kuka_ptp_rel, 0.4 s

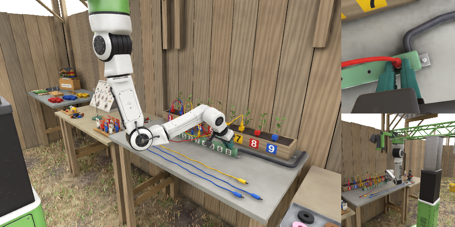R joints -99 -8 120 103 17 -71 -15, 793 -254 60, 60 -5 -80, -9 -100 0, 12. Torso joints 571. Base. Camera -92 -712 538, 68 67 -30, 70 -72 -2

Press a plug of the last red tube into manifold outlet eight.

PTP_REL {A1 -0.13, A2 -0.18, A3 -0.08, A4 -0.23, A5 -0.02, A6 0.19, A7 0.21}
GRIP(24.1)
